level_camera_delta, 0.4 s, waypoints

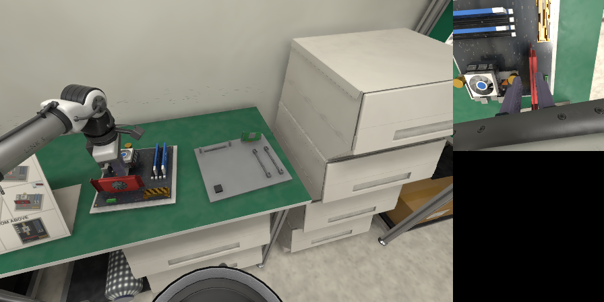R -303 476 384, -2 100 0, 30 1 -95, 22. Base. Camera 596, 0 72 69, 100 0 0

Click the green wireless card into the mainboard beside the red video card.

R591499550503421502500 B500500500
